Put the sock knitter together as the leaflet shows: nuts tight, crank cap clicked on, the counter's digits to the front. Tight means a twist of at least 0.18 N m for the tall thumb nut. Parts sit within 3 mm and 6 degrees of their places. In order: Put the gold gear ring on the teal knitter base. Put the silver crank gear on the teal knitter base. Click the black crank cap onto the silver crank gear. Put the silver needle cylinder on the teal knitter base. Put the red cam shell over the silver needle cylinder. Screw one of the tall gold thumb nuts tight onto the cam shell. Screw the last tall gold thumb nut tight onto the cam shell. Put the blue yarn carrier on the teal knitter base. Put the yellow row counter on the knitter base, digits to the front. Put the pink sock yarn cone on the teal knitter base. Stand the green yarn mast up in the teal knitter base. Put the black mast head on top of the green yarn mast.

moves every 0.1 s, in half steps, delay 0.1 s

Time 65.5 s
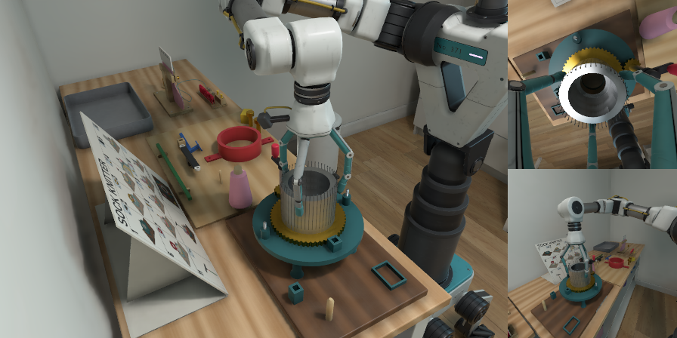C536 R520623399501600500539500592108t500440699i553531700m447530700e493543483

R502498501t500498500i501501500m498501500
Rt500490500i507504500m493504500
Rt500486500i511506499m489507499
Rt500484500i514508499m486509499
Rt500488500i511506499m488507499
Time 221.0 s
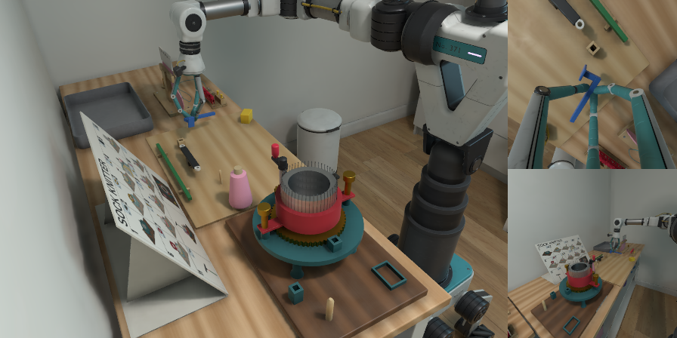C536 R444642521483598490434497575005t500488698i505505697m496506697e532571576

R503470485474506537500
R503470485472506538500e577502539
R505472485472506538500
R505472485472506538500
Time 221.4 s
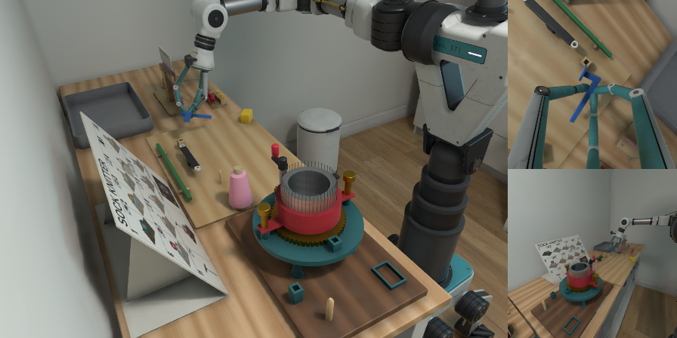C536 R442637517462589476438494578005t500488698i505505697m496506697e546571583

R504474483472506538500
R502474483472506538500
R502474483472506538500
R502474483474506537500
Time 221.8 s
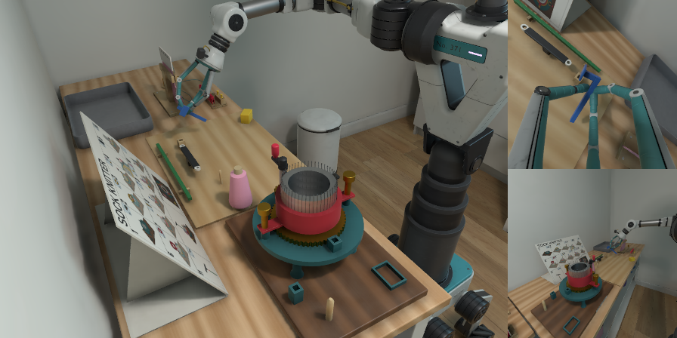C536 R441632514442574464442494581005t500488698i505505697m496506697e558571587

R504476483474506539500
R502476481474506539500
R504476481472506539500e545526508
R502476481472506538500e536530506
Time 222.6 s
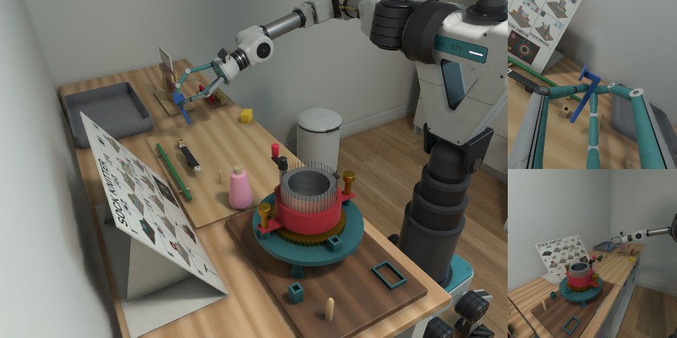C536 R438622508416528454451497587005t500488698i505505697m496506697e573583590

R500476473472506539500
R498492474477506534500
R499520478483504525500e501574477
R501542485489502515500
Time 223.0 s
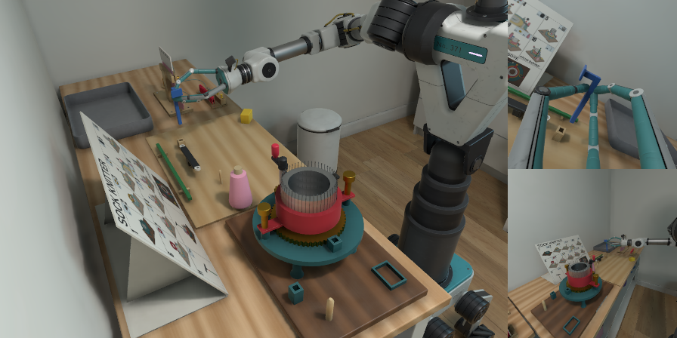C536 R437619505411504455455499589005t500488698i505505697m496506697e577606585

R503546493
R503534497
R501520498
R501510498
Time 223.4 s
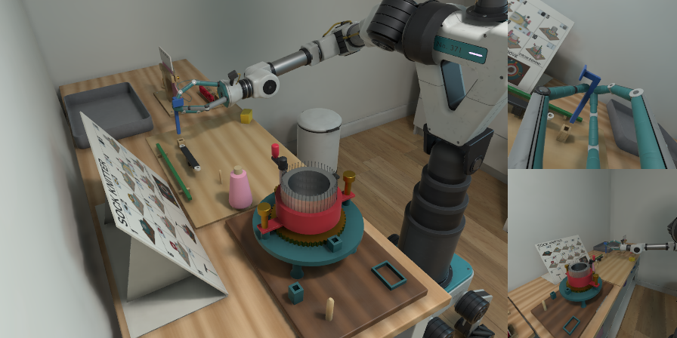C536 R437626504411500455455500589005t500488698i505505697m496506697e576608584

hold
hold
R504496499
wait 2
R502502500501506496500
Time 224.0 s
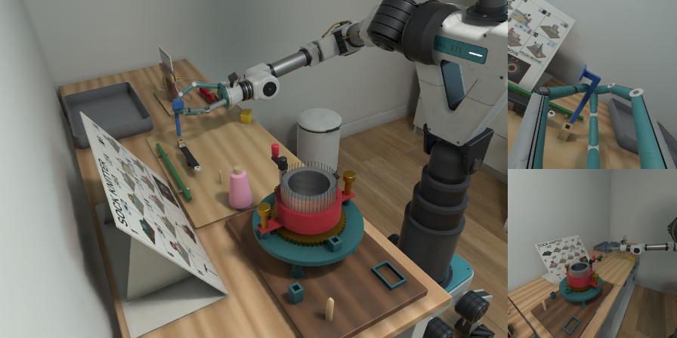C536 R437627504411500455455500589005t500488698i505505697m496506697e576608584

R501508498501508494500
R503512495500510492500
R503510495501506494500
R503510495499504496500
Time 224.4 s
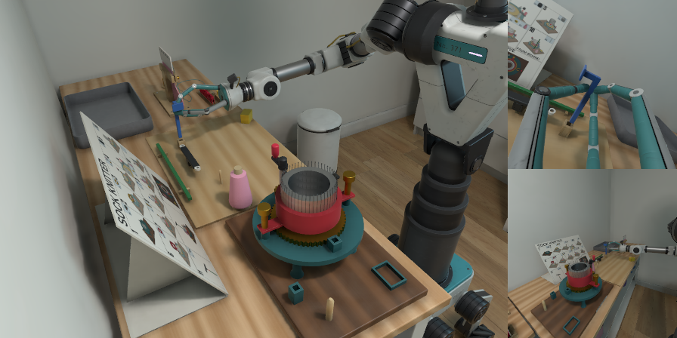C536 R437629504409504459459502591005t500488698i505505697m496506697e581621578

R503510497
R503508497
R503506497
hold
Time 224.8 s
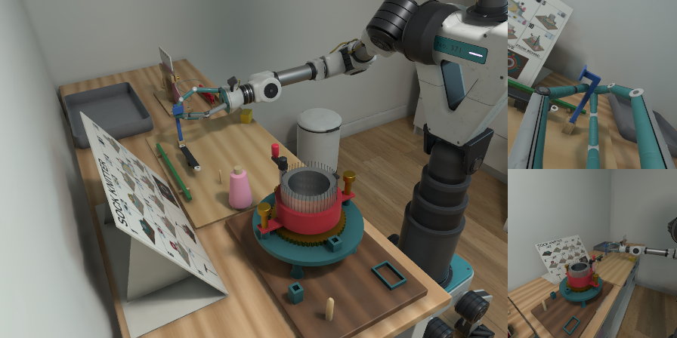C536 R437632504409504460460503592005t500488698i505505697m496506697e582623577

hold
R502496500
hold
hold
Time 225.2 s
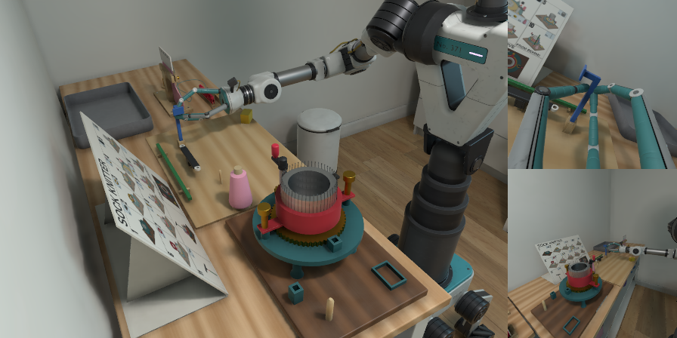C536 R437632504409504460460503592005t500488698i505505697m496506697e582622577

R503508497
R503518497
R503528497
R501530498
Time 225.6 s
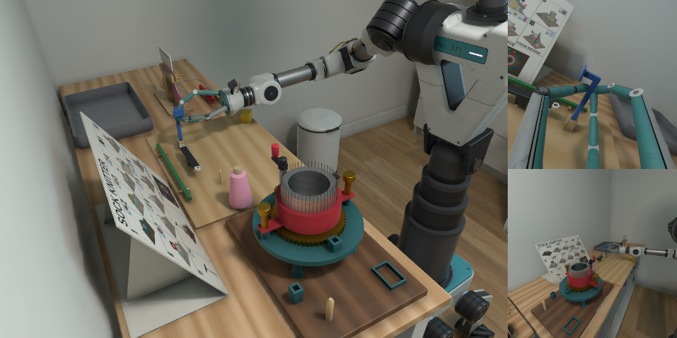C536 R437635504409504460460503592005t500488698i505505697m496506697e581622577

R502526500
R502518500
R504508499
R503502497
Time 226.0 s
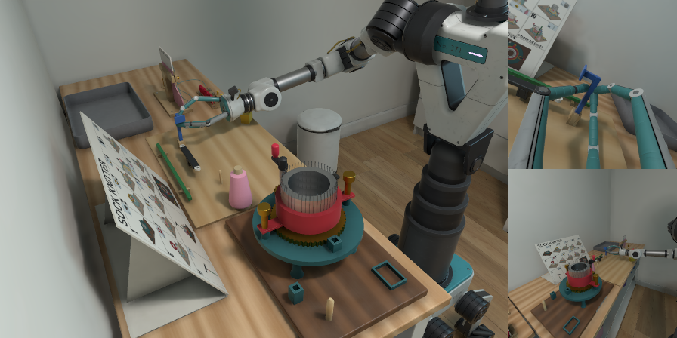C536 R437639504409504460460502592005t500488698i505505697m496506697e580621578

hold
hold
hold
Rt500508497i494495497m506495497
Rt500501500i499500500m500500501
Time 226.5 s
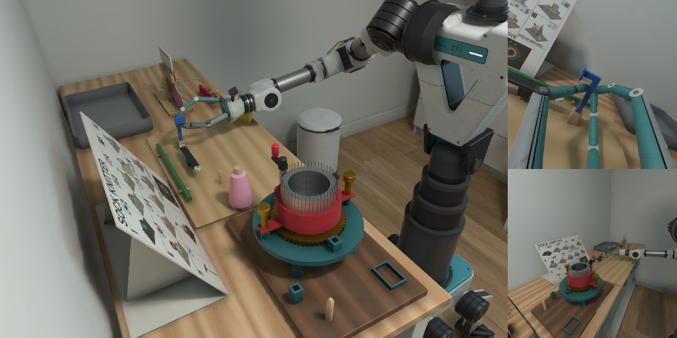C536 R437639504409504460460503592005t500487698i505506697m496506697e580621578

Rt500499500i501500500m499500500
Rt500499500i501501500m498500500
Rt500498499i502501499m498501499
Rt500498500i502501500m498501500
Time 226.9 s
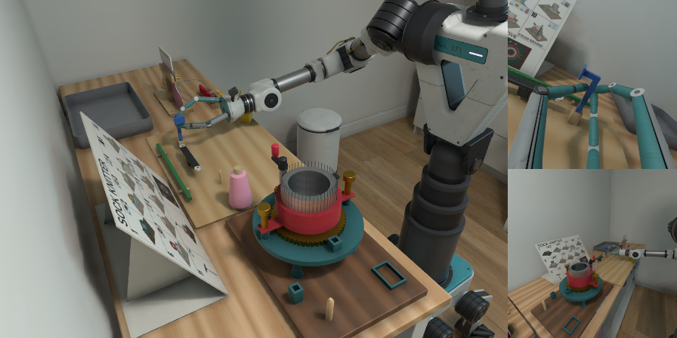C536 R437639504409504460460503592010t500485699i507507697m494507697e580621578

Rt500492500i509504501m489504501
Rt500493501i510504502m489504502
Rt500496501i509503502m491503502
Rm496501501
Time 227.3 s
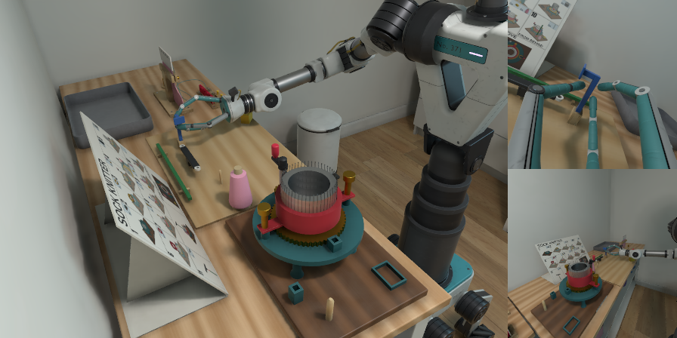C536 R437639504409504460460503592029t500478699i516511698m483511699e580621578

R511494504i503500501
R527490510m498500500
R538476514
R538454514
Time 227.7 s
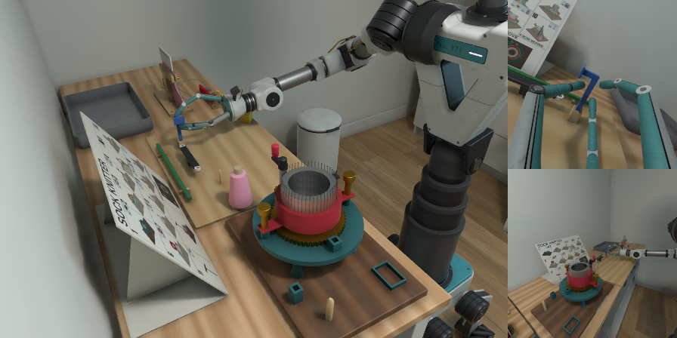C536 R440638506409505460460503592031t500478700i519511699m481511699e583619579

R529424508
R515396503
R506374499500500498500
R503364497501500496500e498528484
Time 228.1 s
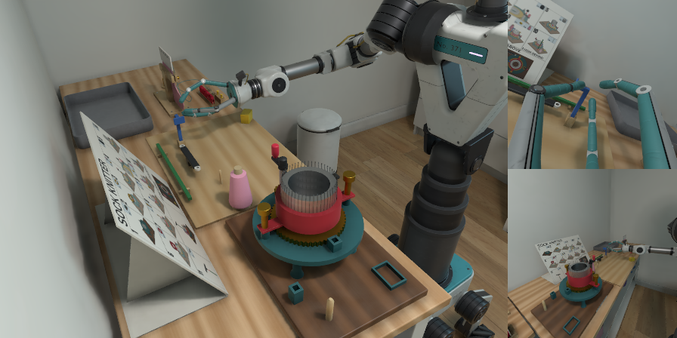C536 R443623507409505460460503592031t500478700i519511699m481511699e589620578

R503370493499502488500e474512494
R500386492498506476500e446476515
R496414493496510464500e428456525
R495446495494512458500
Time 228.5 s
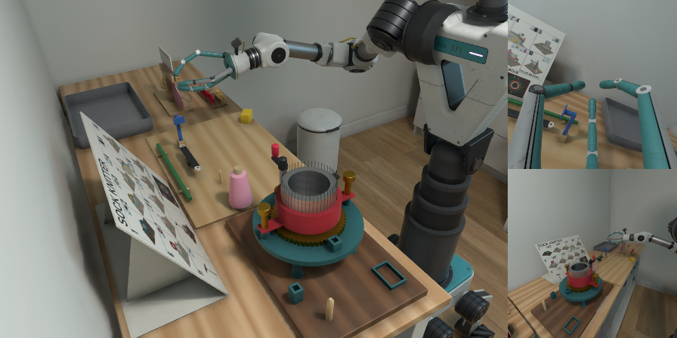C536 R443604506409516462463508592031t500478700i519511699m481511699e582619579

R495472495494512456500
R495488495494512456500
R494494493494512456500e420446511
R492496494496512456500e420440511
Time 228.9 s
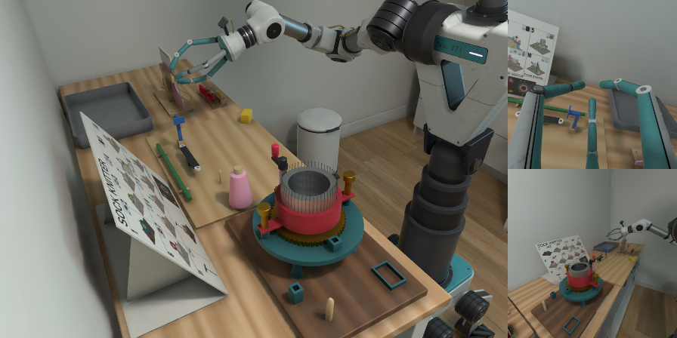C536 R442603506413538467473521594031t500478700i519511699m481511699e568610582

R492496494496510456500e421438506
R492496494496510456500e423432504
R492498494494510456500e425434497
R492498494494510456500
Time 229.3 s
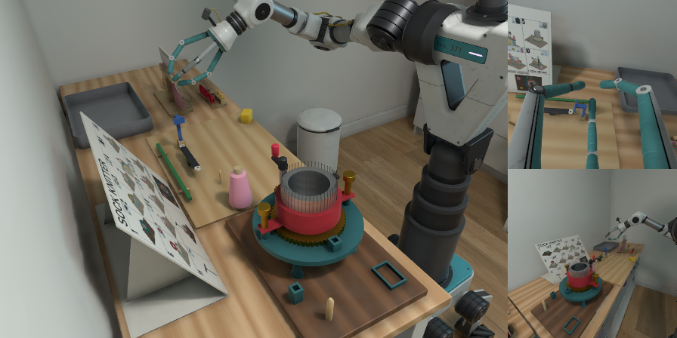C536 R441604505424558470485529595031t500478700i519511699m481511699e554599582

R492498494496512456500
R492498494498516457500
R492498492502518458500
R491498490505522460500
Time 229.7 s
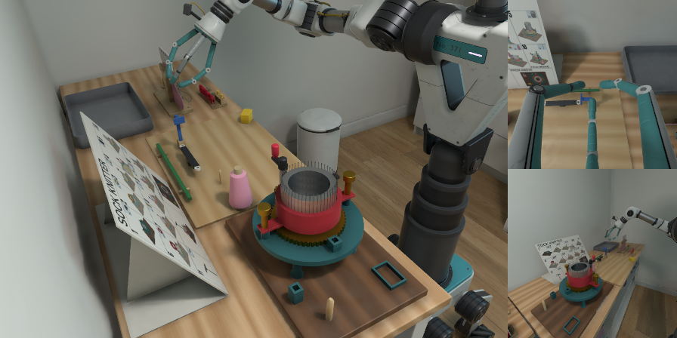C536 R440605505439575475501533594031t500478700i519511699m481511699e542586580

R491498490505522462500
R491498490507524461500
R490500492507524461500
R490500492507524461500
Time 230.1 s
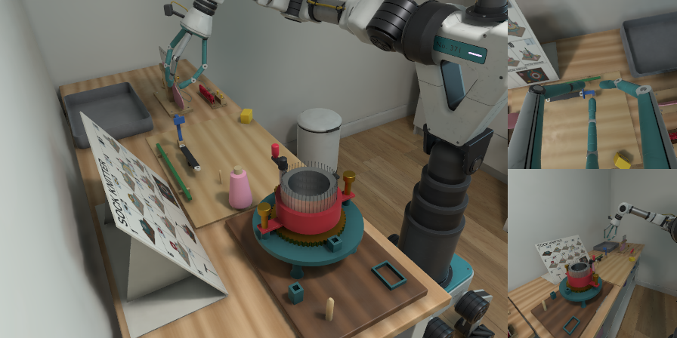C536 R439607504456589485521527594031t500478700i519511699m481511699e530572574

R490500492508524463500
R490502492508524463500
R490502492508522463500
R490502492507522461500e446442439
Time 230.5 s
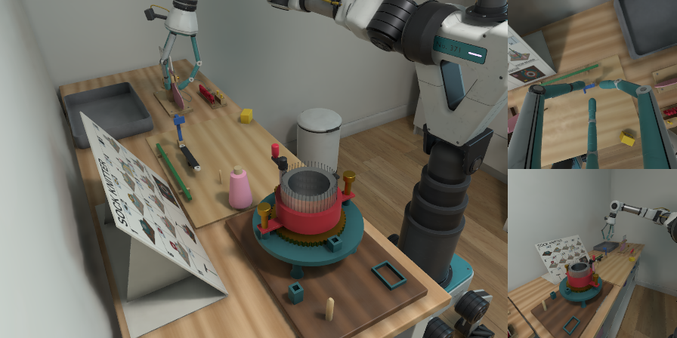C536 R438608503476597494539516591031t500478700i519511699m481511699e519561565

R490510492505522462500
R488522493506524464500
R492542494506520472500
R497564497504512483500
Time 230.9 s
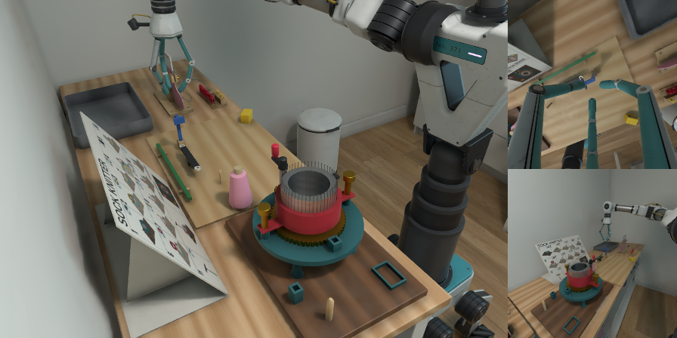C536 R437612502497600499553502585031t500478700i519511699m481511699e511554555

R502568500
R502556501
R502536500
R504520499
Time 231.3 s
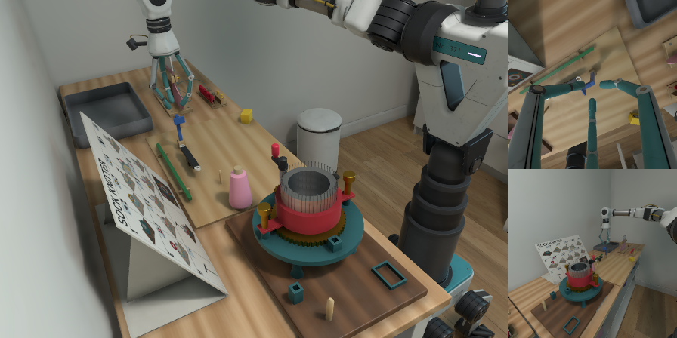C536 R437623502501600500555500584031t500478700i519511699m481511699e510556554

R504510499
hold
hold
hold
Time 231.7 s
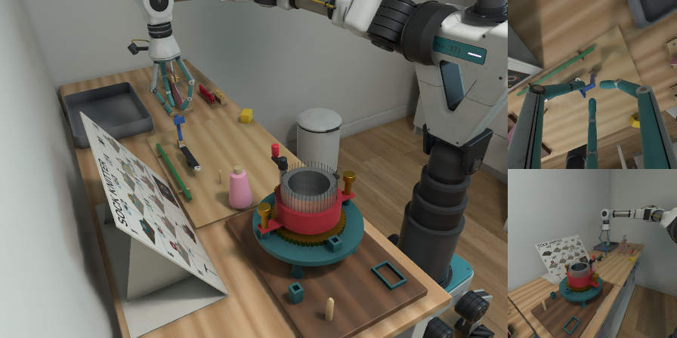C536 R437624502500600500555500584031t500478700i519511699m481511699e510557554

R504512499500506500500
R504526499500510500500
R504538499500510500500
R502536500
R502524500
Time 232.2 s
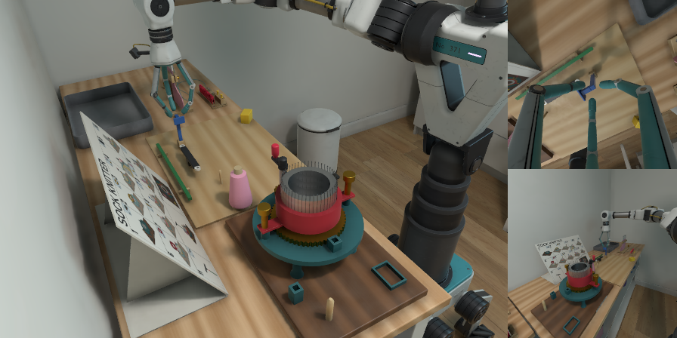C536 R437629502500600500559500581031t500478700i519511699m481511699e510559554

hold
hold
R504498499
hold
Rt500503500i498499500m502499500
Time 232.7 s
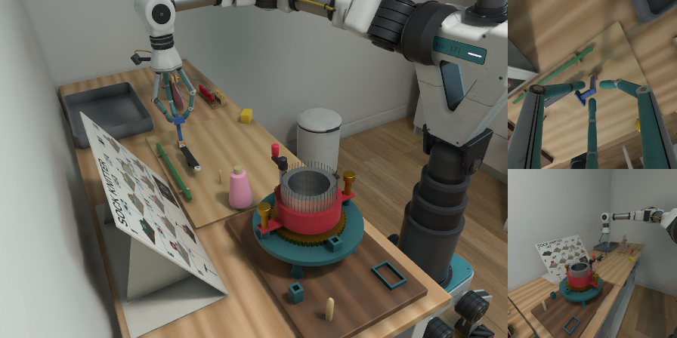C536 R437632502500600500559500581031t500478700i519511699m481511699e510559555

Rt500509500i493496500m507496500
Rt500512500i490494500m510494500
Rt500505500i491495500m509495500
Rt500504500i496498500m504498500
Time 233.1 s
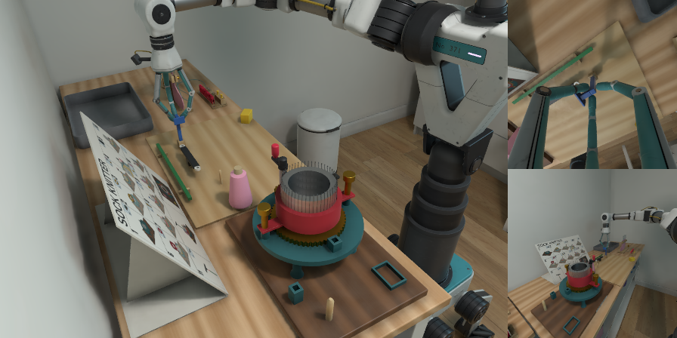C536 R437632502500600500559500581011t500488700i510506700m489506700e510559555

Rt500503499i498499499m502499499
Rt500509497i491496496m508495496
Rt500512496i486492494m514491494
R504494499t500512496i486492494m515491494
